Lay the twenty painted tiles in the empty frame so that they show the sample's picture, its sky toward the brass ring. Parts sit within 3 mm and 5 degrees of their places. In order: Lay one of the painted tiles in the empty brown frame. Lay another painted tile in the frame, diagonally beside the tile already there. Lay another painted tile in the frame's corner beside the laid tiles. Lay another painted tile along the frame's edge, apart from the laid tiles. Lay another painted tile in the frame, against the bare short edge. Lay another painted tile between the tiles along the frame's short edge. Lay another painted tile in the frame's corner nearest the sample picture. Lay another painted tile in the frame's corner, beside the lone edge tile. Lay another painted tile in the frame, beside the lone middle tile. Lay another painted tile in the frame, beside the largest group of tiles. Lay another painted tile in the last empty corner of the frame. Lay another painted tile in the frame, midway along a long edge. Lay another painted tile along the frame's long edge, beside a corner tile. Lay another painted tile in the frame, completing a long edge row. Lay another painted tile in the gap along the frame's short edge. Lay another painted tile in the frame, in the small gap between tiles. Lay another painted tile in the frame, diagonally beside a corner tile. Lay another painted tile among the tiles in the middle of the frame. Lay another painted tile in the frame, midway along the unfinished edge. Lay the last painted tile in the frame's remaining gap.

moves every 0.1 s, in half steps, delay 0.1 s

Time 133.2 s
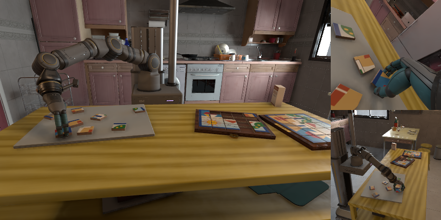C519 R423558375501600500553499415041t513511605i518564605m503565605e437499466

R568460525502488502500
R593460535502484502500
R614472543504480502500
R624486549504478502500
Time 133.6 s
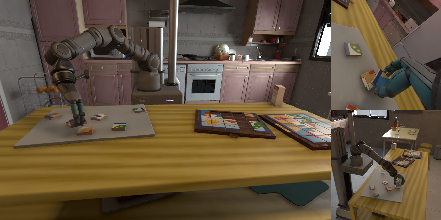C519 R438551380499600500560501420041t513511605i518564605m503565605e440485473

R628496552504476502500
R630500552504476502500
R630500552504476502500
R630500550504476504500
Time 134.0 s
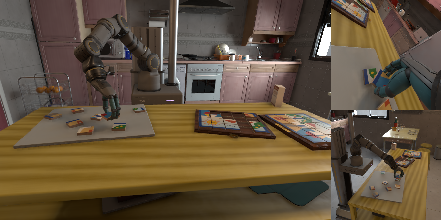C519 R465551391497600503573504431041t513511605i518564605m503565605e446475478

R630498550504476504500e533468515
R630498550504476504500
R630498550504476502500
R630500550504476502500
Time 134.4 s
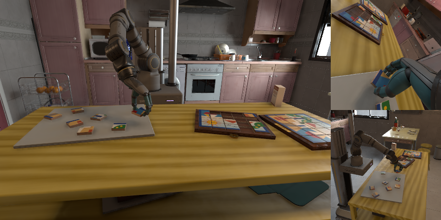C519 R485551400494600504581507442041t513511605i518564605m503565605e452469480

R630500550502476502500
R630500550502476504500
R628498550502476504500
R628498550502476504500
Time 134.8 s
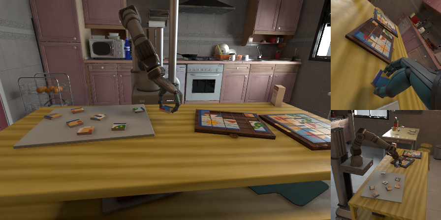C519 R512551410491599504589510457041t513511605i518564605m503565605e461466480

R628498550502476502500
R630500550502476502500
R630500550502476504500
R628504550500478504500
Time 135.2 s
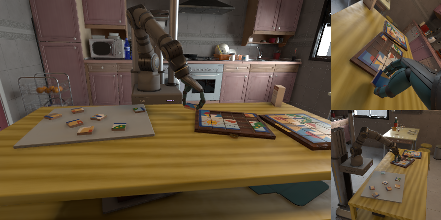C519 R533551419488599504594513469041t513511605i518564605m503565605e470466477

R616512545500480504500
R599520540500482502500
R572524529500486502500
R550520520500490500500
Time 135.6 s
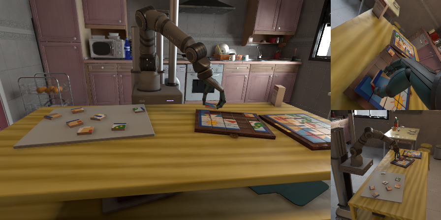C519 R552554427485599503597515480041t513511605i518564605m503565605e480469474

R525518510
R508514503
R500510500
hold
